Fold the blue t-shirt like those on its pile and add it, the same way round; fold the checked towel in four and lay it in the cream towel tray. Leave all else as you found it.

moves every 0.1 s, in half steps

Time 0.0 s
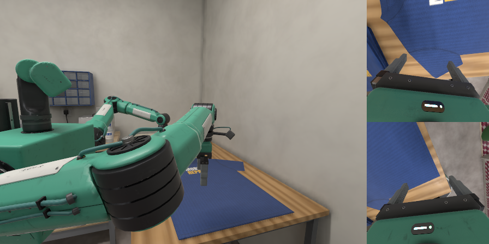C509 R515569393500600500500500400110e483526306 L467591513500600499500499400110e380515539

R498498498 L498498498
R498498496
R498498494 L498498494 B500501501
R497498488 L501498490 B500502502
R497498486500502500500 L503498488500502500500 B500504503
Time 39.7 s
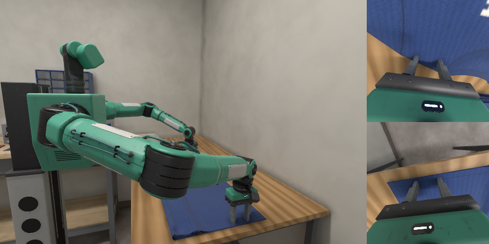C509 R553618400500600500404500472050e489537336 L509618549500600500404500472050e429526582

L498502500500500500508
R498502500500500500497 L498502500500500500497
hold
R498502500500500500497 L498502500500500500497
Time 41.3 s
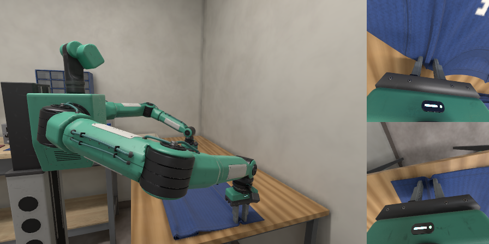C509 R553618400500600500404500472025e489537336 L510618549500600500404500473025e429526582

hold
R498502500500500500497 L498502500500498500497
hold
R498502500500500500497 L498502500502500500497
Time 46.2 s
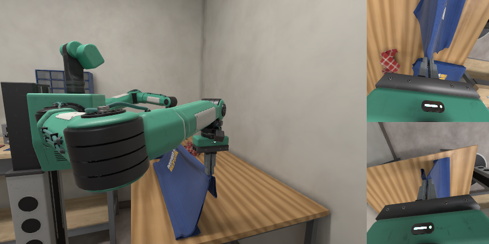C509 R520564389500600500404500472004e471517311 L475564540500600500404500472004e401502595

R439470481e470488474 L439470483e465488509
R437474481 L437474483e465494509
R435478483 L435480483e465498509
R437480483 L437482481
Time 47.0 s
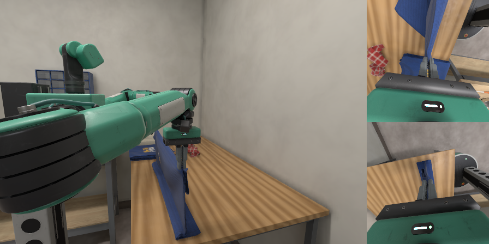C509 R497557383500600500404500472004e457516300 L453557534500600500404500472005e386501599

R486498495 L484498495
hold
R498498500
hold
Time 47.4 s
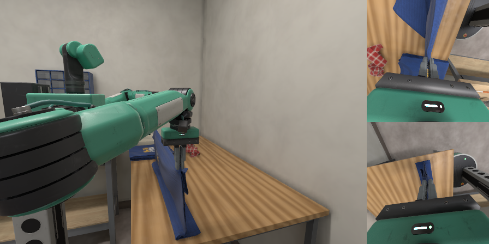C509 R496557382500600500404500472004e456517299 L452557533500600500404500472005e386501599

hold
hold
hold
hold
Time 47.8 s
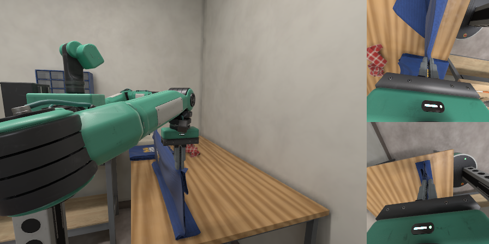C509 R496557382500600500404500472004e456517299 L452557533500600500404500472005e386501599

hold
hold
hold
hold
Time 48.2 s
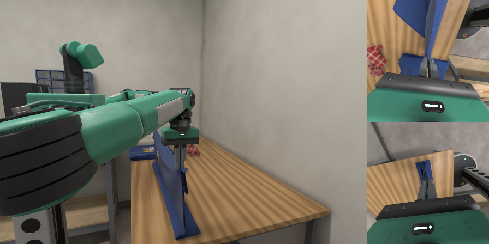C509 R496557382500600500404500472004e456517299 L452557533500600500404500472005e386501599

hold
hold
hold
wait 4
R508504503 L508506505
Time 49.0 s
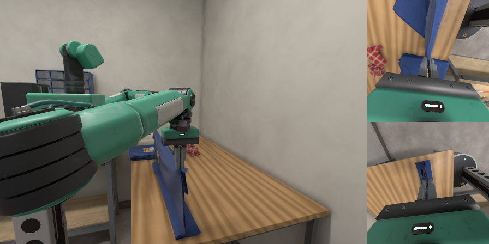C509 R496557382500600500404500472004e456517299 L452557533500600500404500472005e386501599

R518512505 L519512508
R531522508 L531522510
R539528511 L539528511e529502494
R541530513 L541532513e531500492
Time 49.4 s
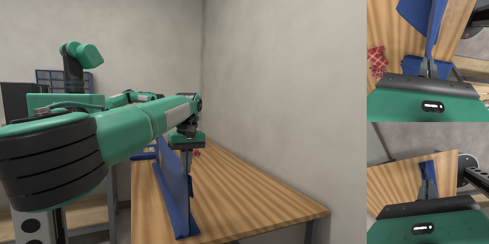C509 R502562384499600500404499472004e460517302 L458562535499600500404499472005e390502599

R539532513498500502500 L539532513500500500500
R537534511 L535534513500500502500
R535536511500500504500 L535536511500500504500
R535536511500500506500 L535536511500500506500
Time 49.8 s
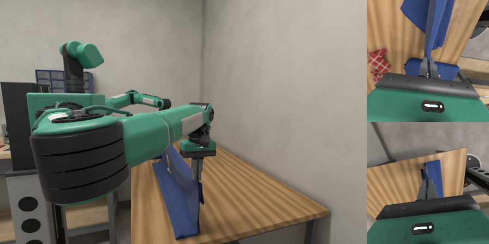C509 R511570387497600499404497472004e466519306 L467569538497600499404497472005e396504597

R535536511498500506500 L535538511498500506500
R533538511498500504500 L533538511498500504500
R533538509498500504500e526504524 L531538510500500504500
R533538509498500504500 L531538510500500504500
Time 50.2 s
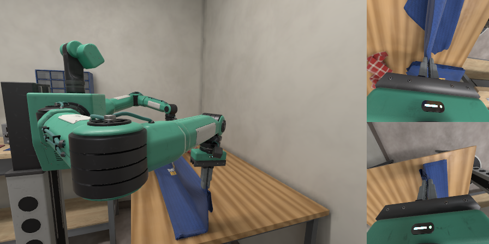C509 R519578389493600498404492472004e472520312 L475578540493600498404493472004e404507595

R533538511500500504500 L533540509498500506500
R531540510500500506500 L533540511498500506500
R533538511498500506500 L533538511500500504500
R533538511498500506500 L533538511500500504500e540512481
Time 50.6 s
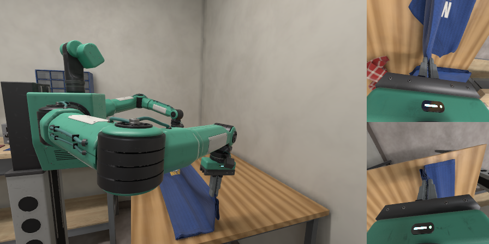C509 R526587391488599497405488472004e477523318 L482587542488599497405488472004e411510592

R533538511498500506500 L533538511498500506500
R533536509498500506500 L533536511497500508500
R533536509498500506500e531510543 L533538511497500508500
R533538511498500506500 L533538511498500506500
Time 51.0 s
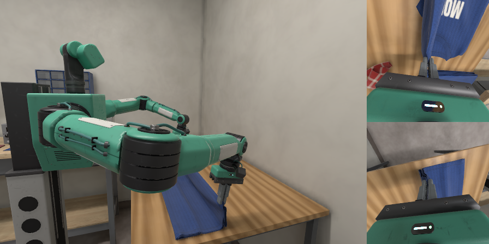C509 R534596393483598495405482473004e483526325 L490596544483598495406482473004e419514588

R533536511498500506500 L531538510500500506500
R533538511498500506500 L531538510500500506500
R533538511500500506500 L533538511498500506500
R533538511499500508500 L533538511498500506500
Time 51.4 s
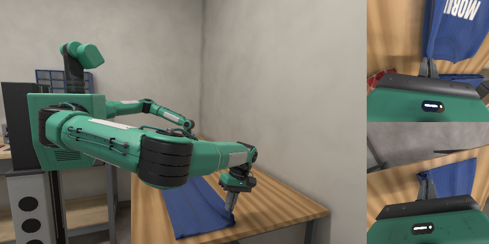C509 R542604396478597494406477473004e489530334 L498604547478597493407477473004e427520583

R531536510497500508500 L531538510497500508500e545526463
R529534508498500506500 L529534508500500506500
R526530506498500504500 L525528508500500504500
R518520505498498504500 L518520505500500504500
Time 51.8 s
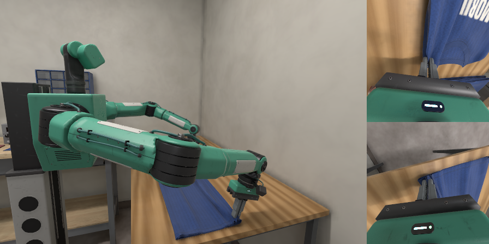C509 R548612397473596493408472474004e493535344 L504612549473596492408472473004e435525577

R512512505 L512514505
L504506502500500500500
hold
hold
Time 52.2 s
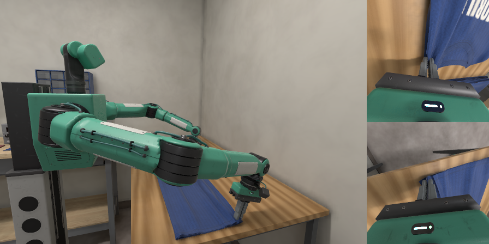C509 R550614398472596492408471473004e494536347 L506614549472596492408471473004e437527575

L498498500
hold
hold
L498498500
R498498500500500502526 L498498500500500500526
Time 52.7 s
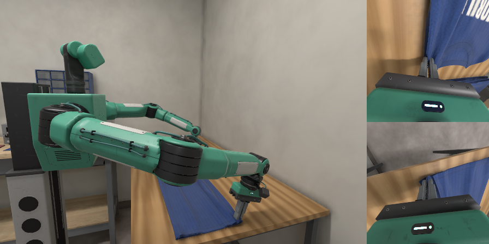C509 R550614398472596492408471473004e494536347 L506614549472596492408471473006e437527575

hold
R498498500500500500500
hold
hold
hold
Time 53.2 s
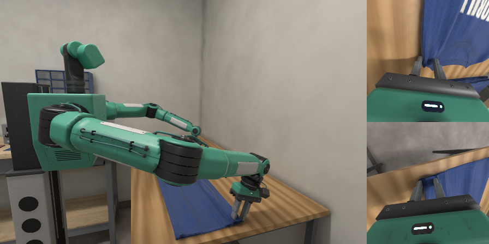C509 R550614398471595492408470473030e494536347 L506614549472596492408471473030e437527575

R504478502500500500530 L504478502500500500530
R510456503 L510456503
R512440507502494498500 L512440501502492498500
R507438511504484496500e507488509 L506438494504484496500e500468500
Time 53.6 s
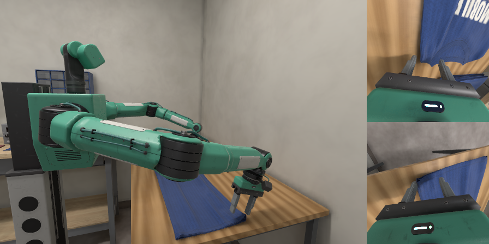C509 R552607399472596492409471471060e495533348 L508607550472596492409471471060e437524575

R498446522506474494500e506474506 L496446480506476494500
R487460535509468493500 L485458463508468495500
R482468551511466493500 L478468448509464493500
R479474561511466493500 L473474434509466493500
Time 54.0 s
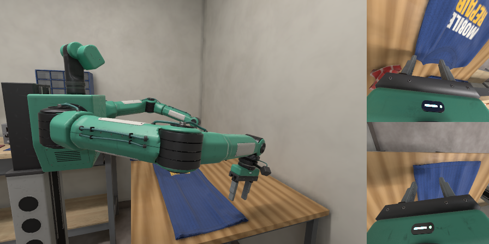C509 R551598405477597492415476453060e495528347 L507598544477597492415476453060e433517578

R478476571509466493500 L470478421509466493500e498474500
R476480576509466493500 L468480415509464493500e502470494
R474484580511466493500 L465484413509464493500
R474490580511464493500 L465488413509466493500
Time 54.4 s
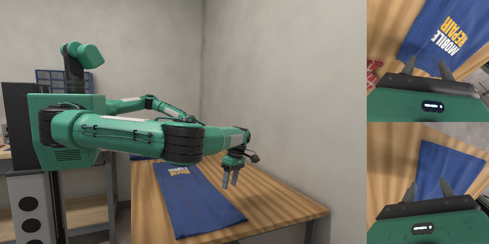C509 R546594422485599494431486429060e497526352 L499594525486599494431486429060e433510578

R476492574509464493500 L468492415508466495500
R477496568509466493500 L470496419508464495500
R479500563506466494500 L470500423506464494500e526484472
R479502561504464496500 L472502426502464496500e526484470
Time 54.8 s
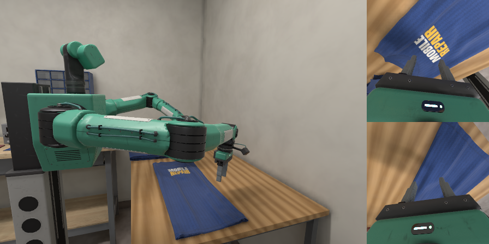C509 R542593438491600497451493413060e499526359 L493593507492600498451494413060e437507573

R477506560504464496500 L472506428502462496500e529494468
R477510560502464496500 L472510426502462496500e531500466
R477512558502464498500 L472512424500464496500e533498460
R477514558502464498500 L472516424502464498500
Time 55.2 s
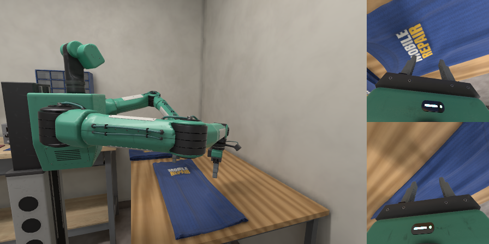C509 R537595451494600497477496403060e501528369 L487595491495600498476496403060e443504566

R477520558504464496500 L472520424502464498500
R477524558504464496500 L470524423502464496500
R475528558502464496500 L470526421502462496500
R476528556502464496500 L472528424502464496500
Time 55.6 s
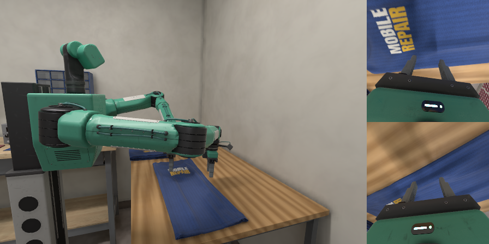C509 R533601464497600498504498400060e501531378 L481601475497600499504499400060e452506554

R478528550504468496500 L473530430500468496500e535514441
R480528545504472496500 L477528438500472496500
R483522535502478498500 L482522452502478498500
R488514523500486498500 L487516467500484498500
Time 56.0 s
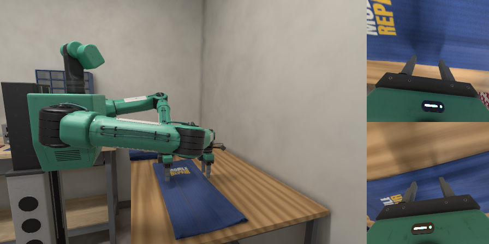C509 R529607473499600500525500403060e501534386 L476607462499600500524500403060e458508542

R493506512500494498500 L493508483
L496500496500498500500
hold
hold
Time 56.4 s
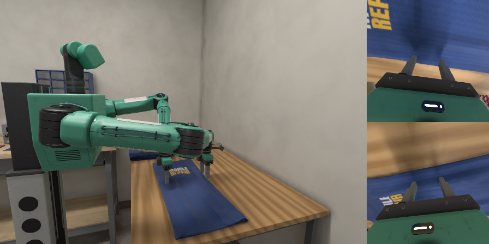C509 R528608475500600500528500404060e501535387 L476608460500600500528500404060e459509540

R498504500 L496504500
R498510500500498500500 L496512498
R498516500 L496518498500498500500
R498522500 L496522498
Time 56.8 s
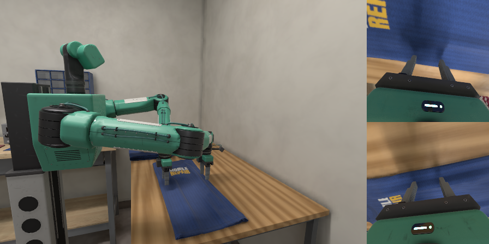C509 R528610475500600500528500404060e501536388 L475610459500600500528500404060e460511540

R498524500 L494524496
R498524500500498500500 L492524495
R496522500 L494522498500498500500
R496518500 L496518498
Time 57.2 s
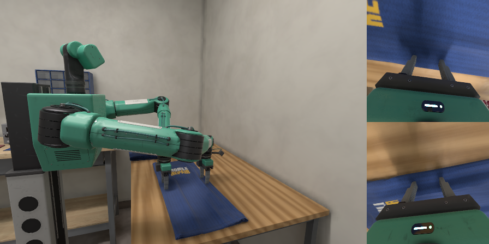C509 R528616475500600500529500404060e500539388 L474615459500600500529500404060e460515538

R498512500 L496514498e502508496
R498508500 L496510498e502504496
R498504500
hold
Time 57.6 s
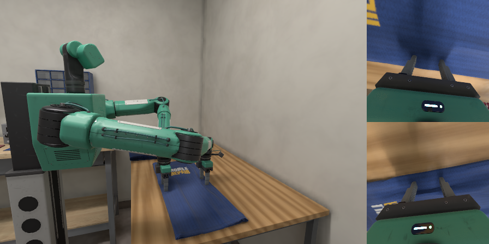C509 R528617475500600500529500404060e500540389 L474617458500600500529500404060e461515537

hold
L498504500
R498504500500498500497 L498504500500500500497
hold
R498504500500500500497
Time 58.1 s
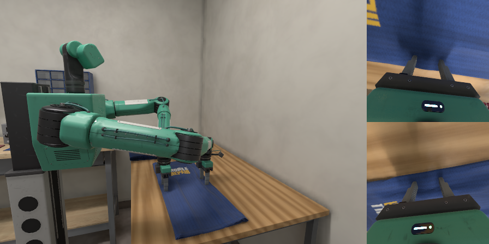C509 R528617475500600500530500405055e500540389 L474617458500600500529500404058e461515537

L498504500500500500497
R498504498500500500497
L498504502500500500497
R500504498500500500497
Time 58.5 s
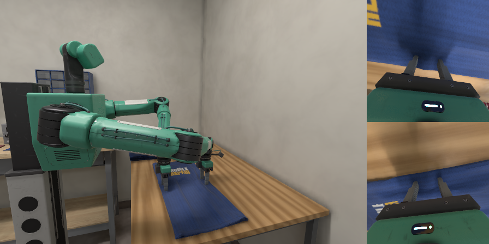C509 R528617475500600500530500405050e500540389 L474617458500600500529500404052e461515537

L498504502500500500497
R498504498500500500497
L498504500500500500497
R498504498500500500497
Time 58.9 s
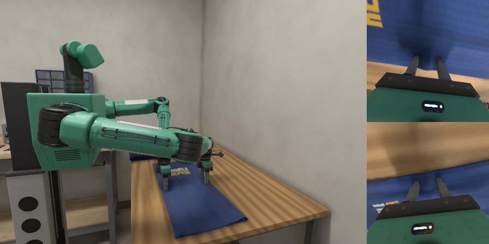C509 R528617475500600500530500405044e500540389 L474617458500600500529500404047e461515537

L498504502500500500497
R498504498498500500497
L498504502500500500497
R498504500500500500497
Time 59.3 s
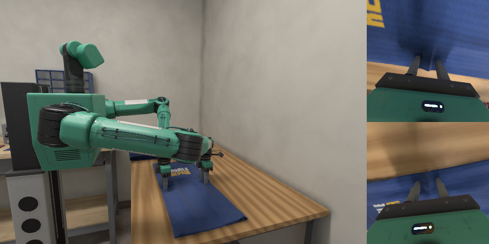C509 R528617475500600500530500405039e500540389 L474617458500600500529500404042e461515538

L498504500500500500497
R498504498500500500497
L498504500500498500497
R500504498500500500497
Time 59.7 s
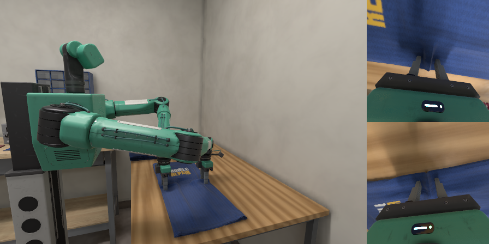C509 R528617475500600500530500405034e500540389 L474617458501600500530500405037e461515537

L498504502500500500497
R498504498500500500497
L498504502500500502497
R498504498498500500497
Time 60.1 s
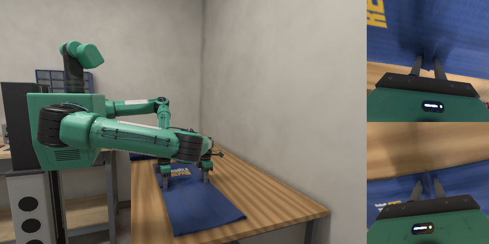C509 R528617475500600500530500405029e500540389 L474617458500600500530500405032e461515538

L498504500500500500497
R498504500500500500497
L500504502500500500497
R498504498500500500497
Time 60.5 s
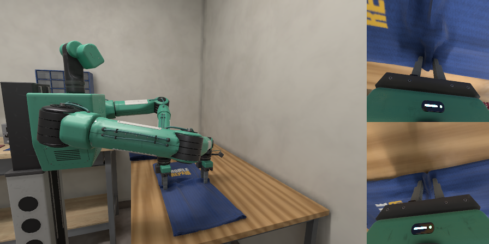C509 R528617475500600500530500405024e500540389 L474617458500600500530500404028e461515538

L498504500500500500497
R500504498500500500497
L498504502500500500497
R498504498500500500497
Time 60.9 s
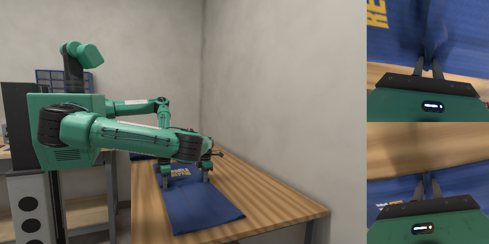C509 R528617475500600500530500405019e500540389 L474617458500600500530500404023e461515538

L498504502500500500497
R498504498500500500497
L500504502502500500497
R498504500498500500497
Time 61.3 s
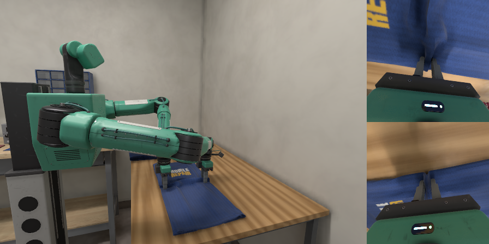C509 R528617475500600500530500405015e500540388 L474617458500600500529500404019e461515538

hold
R498504500500500500497 L498504502500500500497
hold
R500504498500502500497 L498504502500500500497
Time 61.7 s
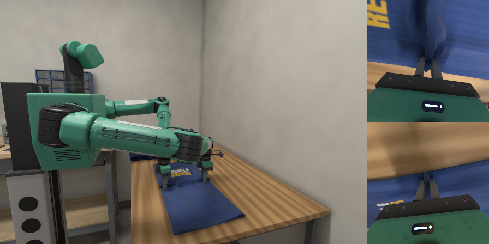C509 R528617475500600500530500405013e500540389 L474617458500600500529500404017e461515538

hold
hold
L500504502500500500497
hold
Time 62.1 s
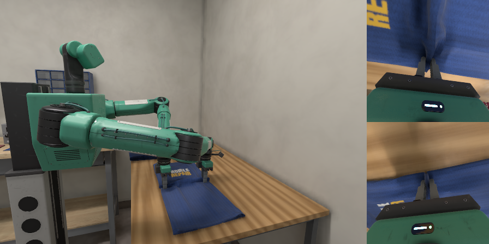C509 R528617475500600500530500404011e500540389 L474617458500600500529500404014e461515538

hold
hold
R498504498500500500495 L498504502500500500493
R498504498500500500495 L498504502500500500493
R498504498500500500495
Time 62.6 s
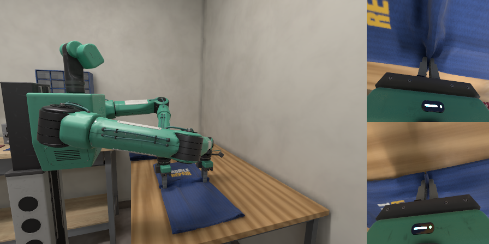C509 R528617475500600500530500404008e500540389 L474617458500600499529499404007e461516538

hold
hold
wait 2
R498490498 L498490500
R498474498 L498474500
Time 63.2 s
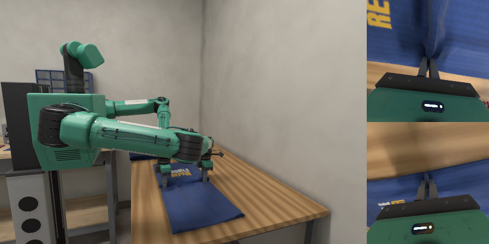C509 R528616475500600500530500404008e500540388 L474616458500600500529500404007e461515538

R498454500 L498454500
R498438500 L496440500e494464506
R498432500 L496434500e492458505
R498432500 L498434500e489460507
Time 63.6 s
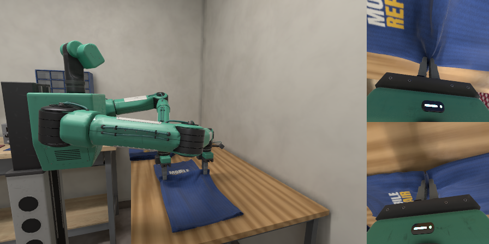C509 R528604475500600500530500404008e501534387 L474604458500600500529500404007e459507540

R498434500 L498434500
R498434500 L498432500
R498434500 L498434500
R498434500 L498436500
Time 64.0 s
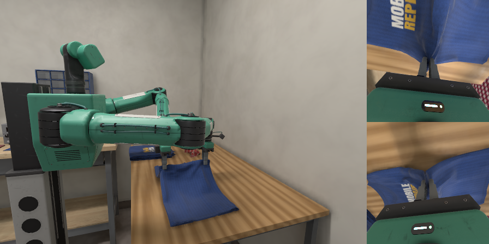C509 R528590475500600500530500404008e502527386 L474589458500600500529500404007e456499542

R498434500 L498434500
R498434500 L496434500e488466503
R498432500 L496434500e486464505
R498434500 L498434500e486468505
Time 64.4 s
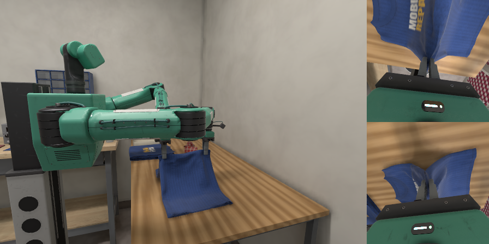C509 R528576475500600500529500404008e502520385 L474576458500600500529500404007e453491544

R498436500 L498436500e486472505
R498434500 L498434500
R496434500 L498434500
R498432500 L498434500
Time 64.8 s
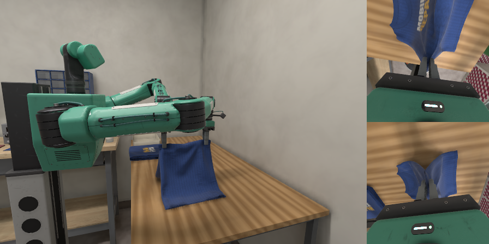C509 R528562475500600500529500404008e501513385 L474561458500600500529500404007e450485545

R498434500e495462510 L496434500
R498436500 L496436500
R496440500 L498442500
R498448500 L498450500
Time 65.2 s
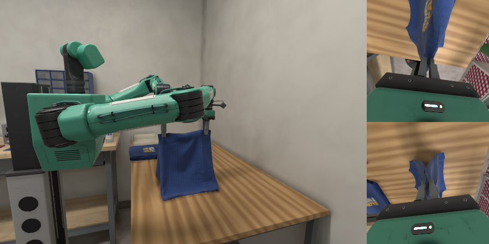C509 R528549475500600500530500404008e500505386 L474549458500600500529500404007e446479546

R498460500 L498462500e492482497
R498474500 L498472500
R498486500
R498494500 L498494500
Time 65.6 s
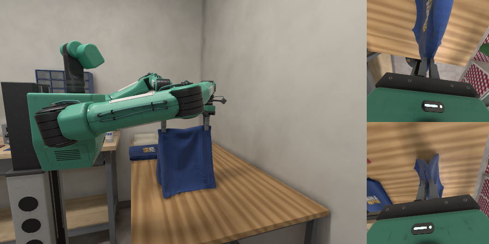C509 R528544475500600500529500404008e500502387 L474544458500600500529500404007e445476546

L498498500
hold
hold
hold
